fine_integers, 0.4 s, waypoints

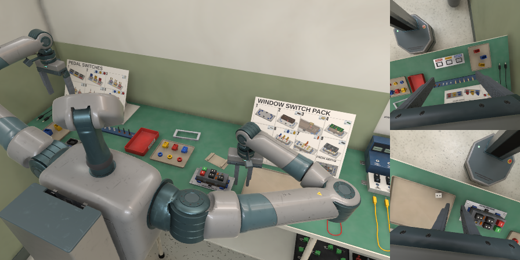R 459 -276 80, 0 1 -100, -24 97 1, 34. L 436 587 301, 0 0 -100, 0 100 0, 128. Base. Camera -295 -442 992, 69 34 -64, 42 -91 -3
45885,-27649,8033,-3731,31150,130,3382,43580,58726,30077,-2,-31404,39,12800,0,0,0

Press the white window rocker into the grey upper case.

45389,-34398,5928,-6150,30803,-10,3382,43571,58727,30086,-1,-31407,13,12800,5,7,1
